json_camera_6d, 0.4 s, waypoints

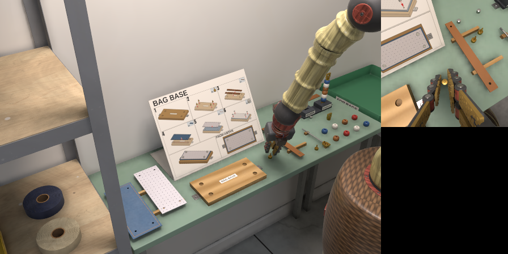R 301 81 1504, -1 45 89, 99 -9 5, 14. Base. Camera 975, -4 -82 -57
{"arm": {"position": [0.301, 0.081, 1.504], "rotation": [-0.104, -0.886, 0.451, 0.995, -0.088, 0.055], "gripper": 0.014}, "base": [0.000, 0.000, 0.000]}

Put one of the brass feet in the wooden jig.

{"arm": {"position": [0.302, 0.088, 1.509], "rotation": [-0.102, -0.887, 0.450, 0.995, -0.086, 0.056], "gripper": 0.014}, "base": [0.000, 0.000, 0.000]}
